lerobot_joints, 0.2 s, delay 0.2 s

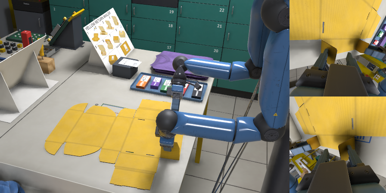R joints 3 -13 105 36 -93 -1, 357 -96 72, 0 59 -80, -1 -80 -59, 60. L joints 2 -12 104 36 -93 0, 359 92 72, 0 -59 -81, -1 -81 59, 60. Torso joints 815. Base. Camera 285 1116 877, 14 -85 -51, -98 -18 2
{"right_j1.pos": 2.7, "right_j2.pos": -12.6, "right_j3.pos": 104.7, "right_j4.pos": 36.4, "right_j5.pos": -93.1, "right_j6.pos": -0.5, "right_grip.pos": 64, "left_j1.pos": 1.6, "left_j2.pos": -11.9, "left_j3.pos": 104.3, "left_j4.pos": 36.0, "left_j5.pos": -93.1, "left_j6.pos": -0.3, "left_grip.pos": 64, "t1.pos": 814.9, "forward.pos": 0.0, "left.pos": 0.0, "turn_left.pos": 0.0}

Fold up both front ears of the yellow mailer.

{"right_j1.pos": -10.1, "right_j2.pos": -12.1, "right_j3.pos": 104.7, "right_j4.pos": 26.6, "right_j5.pos": -87.3, "right_j6.pos": 10.4, "right_grip.pos": 64, "left_j1.pos": -10.7, "left_j2.pos": -11.1, "left_j3.pos": 103.7, "left_j4.pos": 26.7, "left_j5.pos": -87.8, "left_j6.pos": 10.3, "left_grip.pos": 64, "t1.pos": 814.9, "forward.pos": 0.0, "left.pos": 0.0, "turn_left.pos": 0.0}
